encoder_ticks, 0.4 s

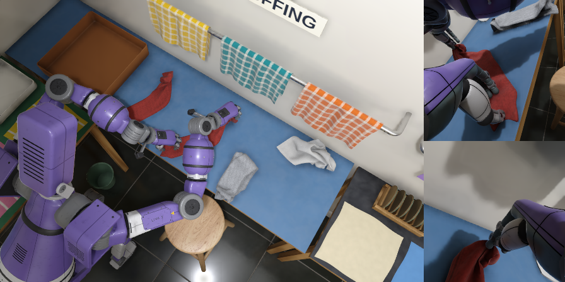R joints 104 38 -49 81 20 -68 50, 769 -284 838, 38 -12 -91, 87 -28 40, 0, tips 10 53 121, 20 40 121, 4 56 128, -13 47 122. L joints 144 9 -104 102 68 -53 62, 506 -149 795, 1 -1 -100, -73 68 -1, 32, tips 15 -23 124, 21 -70 125, 4 -70 125, -13 -71 122. Torso joints 214. Base. Camera 209 -551 2126, 30 19 -93, 57 -82 1
3228,2475,1492,2964,2271,1273,2617,0,10,53,121,20,40,121,4,56,128,-13,47,122,3684,2153,861,3213,2827,1447,2755,32,15,-23,124,21,-70,125,4,-70,125,-13,-71,122,214,0,0,2048

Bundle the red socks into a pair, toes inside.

3229,2475,1492,2963,2271,1274,2617,0,19,80,105,18,28,114,5,40,119,-13,47,122,3682,2148,859,3206,2833,1445,2749,24,15,-28,124,21,-66,125,4,-65,125,-13,-65,122,214,0,0,2048
